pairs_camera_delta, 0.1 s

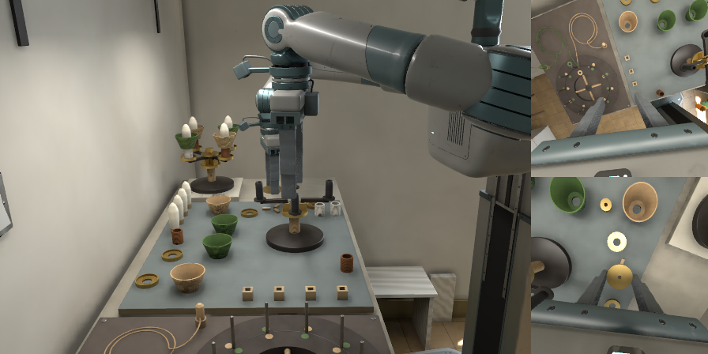R 22 29 1408, 3 95 31, -17 -30 94, 58. L 47 11 819, 3 95 32, 20 -32 93, 70. Base. Camera 564, -3 -95 -31

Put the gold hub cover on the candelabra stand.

R: position x=+2 y=-62 z=-39 rotation rx=+0.4 ry=-2.4 rz=-0.9 grip=-10 | L: position x=+0 y=+0 z=+0 | base forward=+0 left=+0 turn_left=+0.0
